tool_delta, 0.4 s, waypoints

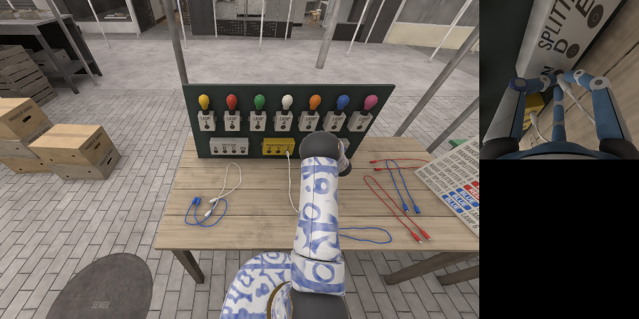R 392 665 690, -1 53 85, -1 85 -53, 17, tips 0 -13 144, 17 8 146, -16 8 146. Base. Head 0 46. Camera 775, 0 72 70, 100 0 0

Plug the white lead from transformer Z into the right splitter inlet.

R502513500522500500517t500488503i505504500m494504500 B500500500
